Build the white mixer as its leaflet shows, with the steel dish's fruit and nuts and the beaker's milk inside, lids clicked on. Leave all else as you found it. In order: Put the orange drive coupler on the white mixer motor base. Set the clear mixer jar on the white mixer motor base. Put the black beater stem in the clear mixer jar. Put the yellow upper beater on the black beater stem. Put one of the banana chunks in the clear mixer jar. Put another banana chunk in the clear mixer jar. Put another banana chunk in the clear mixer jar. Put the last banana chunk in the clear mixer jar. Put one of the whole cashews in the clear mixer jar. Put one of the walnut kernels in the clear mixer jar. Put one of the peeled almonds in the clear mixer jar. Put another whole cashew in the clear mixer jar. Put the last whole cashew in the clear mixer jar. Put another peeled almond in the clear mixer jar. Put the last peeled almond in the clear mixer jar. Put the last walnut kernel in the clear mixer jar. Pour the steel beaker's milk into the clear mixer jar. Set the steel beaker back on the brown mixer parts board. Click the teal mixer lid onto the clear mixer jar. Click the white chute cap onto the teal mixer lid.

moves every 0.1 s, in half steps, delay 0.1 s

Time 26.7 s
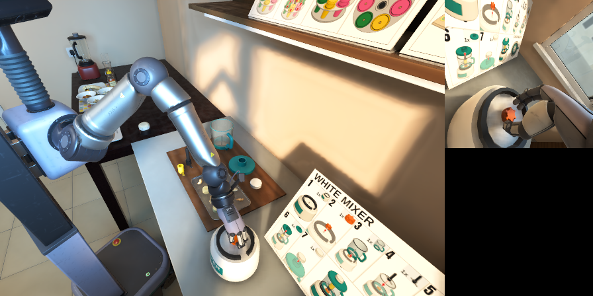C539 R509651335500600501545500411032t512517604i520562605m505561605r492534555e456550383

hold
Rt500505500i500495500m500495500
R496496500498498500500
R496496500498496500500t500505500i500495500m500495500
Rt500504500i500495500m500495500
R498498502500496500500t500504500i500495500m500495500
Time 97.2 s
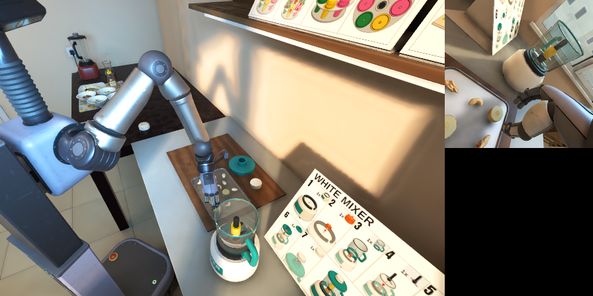C539 R492665378500600500520500402037t513514604i520564605m506564606r492534555e456553404

hold
hold
R498500500
hold
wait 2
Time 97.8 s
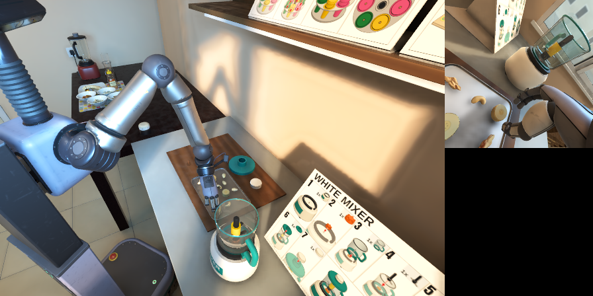C539 R492667378500600500520500402037t513514604i520564605m506564606r492534555e456555405

R506508502500498500500t500498500i500503500m500503500
R512518505
R515530507500498502500
R514538505
R508536503t500499500
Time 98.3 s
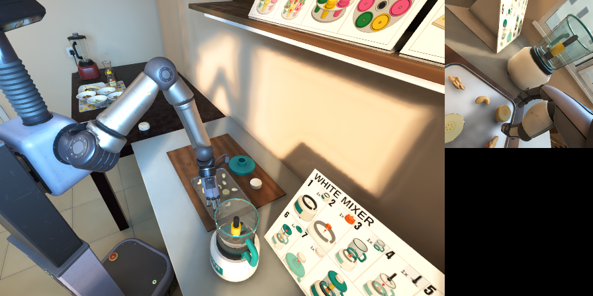C539 R494671379500600500521500402041t513513604i520567605m506567606r492534555e459559406

R504530502
R500518502
hold
hold
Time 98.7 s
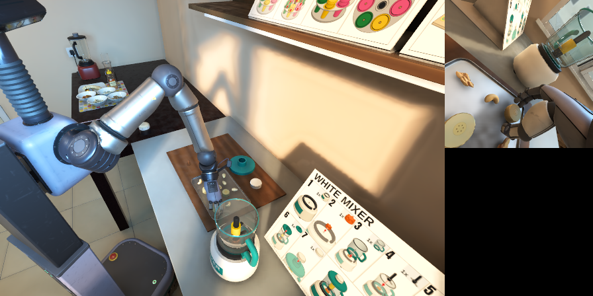C539 R495675379499600500521500402042t513512604i520567605m506567606r492534555e461563407

hold
hold
R498498500500498500500t500505500i500495500m500494500
hold
R498498500500496500500t500505500i500495500m500494500
